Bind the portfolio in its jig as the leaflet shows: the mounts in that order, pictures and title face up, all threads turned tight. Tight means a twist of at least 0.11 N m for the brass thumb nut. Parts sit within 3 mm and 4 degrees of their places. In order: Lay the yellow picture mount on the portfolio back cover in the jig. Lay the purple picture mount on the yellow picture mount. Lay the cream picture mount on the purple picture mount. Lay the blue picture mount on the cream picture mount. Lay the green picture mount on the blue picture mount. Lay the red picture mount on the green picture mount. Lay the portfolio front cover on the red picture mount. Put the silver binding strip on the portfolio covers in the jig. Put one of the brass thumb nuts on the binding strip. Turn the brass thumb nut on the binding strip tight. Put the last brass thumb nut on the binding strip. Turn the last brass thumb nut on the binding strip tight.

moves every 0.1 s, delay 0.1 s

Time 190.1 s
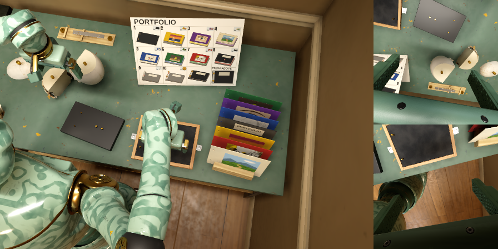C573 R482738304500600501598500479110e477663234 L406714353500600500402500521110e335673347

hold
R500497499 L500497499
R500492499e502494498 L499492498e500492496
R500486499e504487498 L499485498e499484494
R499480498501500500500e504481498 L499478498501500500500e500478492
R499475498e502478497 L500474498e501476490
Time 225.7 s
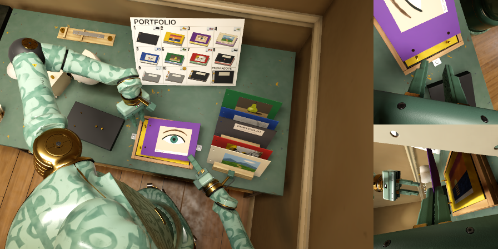C573 R502791307445517582523597496001e543742202 L454782336503594466426479436024e390694357

hold
R496500501
R490501503
R487501504500499500500
R488500504
R493501502
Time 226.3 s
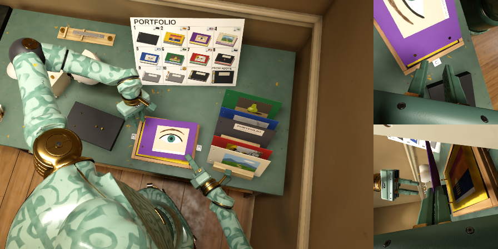C573 R498792308445517582523597496001e542743203 L454782336503594466427479435024e390694357

R496504501
R499505500
R499505500
R500505499
R500505499
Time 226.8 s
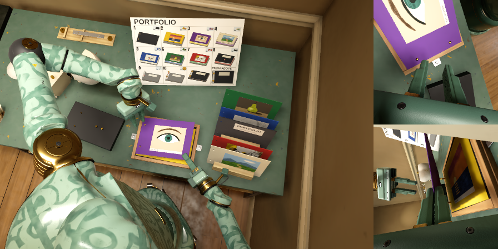C573 R496794308445517582523597496001e540744204 L454782336503594466427479435024e390694357

R500504500
hold
hold
hold
R500499499500500500521 L511493496500498500500
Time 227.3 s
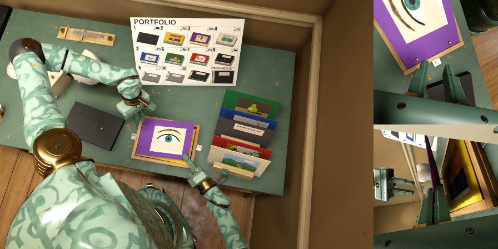C573 R496796308445517582523597496001e539745205 L454782336503594466427479435024e390694357

R500499499500500500540 L523487493500497500500
R500499500500500500536 L536481489499495499500
R501500500500500500533 L543478487499494499500
L547478484499493499500
R500500500500500500513 L550480484500492499500e539503510
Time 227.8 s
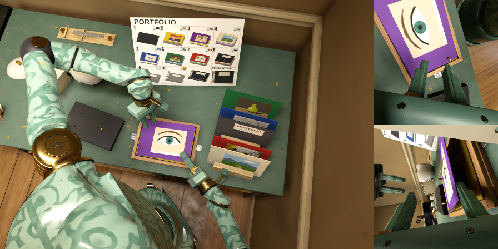C573 R496795308445517582523597496075e539745205 L468775332506594465431479431024e398696360

L552484483499492499500e545505508
R500499499 L553488483499492499500
R504499493 L553493483499492499500
R508499487 L554495483499492499500
R513500481 L555498482499492499500
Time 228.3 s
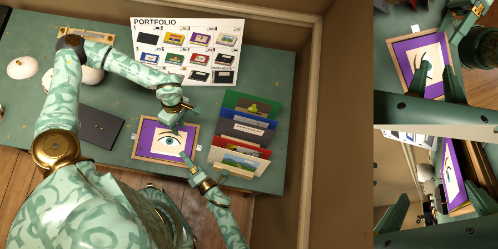C573 R497795307445517582523597496088e540745204 L495768323512593465441478422024e421700363

R514498479 L555500482500491499500
R512493482 L554501483500491498500
R508485488 L554500484499492498500
R504476493 L554500484499492498500
R502470495 L554500483500492498500
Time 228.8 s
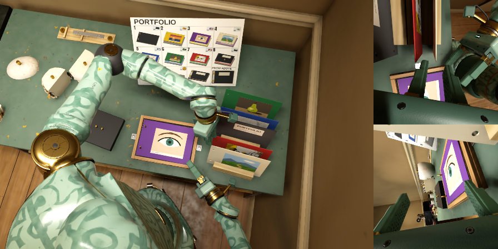C573 R503792299445517582523597495088e545742195 L523767314517592466453477415024e447705358

R502472497 L555500483500491498500
R501478498 L553500484500491499500
R500487499 L551501485500492499500
L547501487500493498500
L539500489500494498500
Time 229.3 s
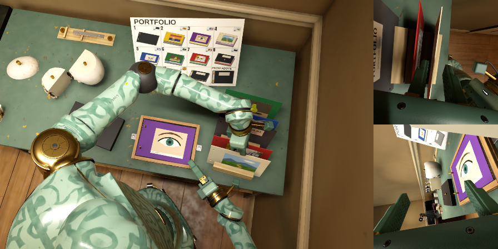C573 R504780297445517582523597495088e551736191 L551767305523592468466476409024e470707345

L528500492500495499500
L515500496
hold
hold
hold
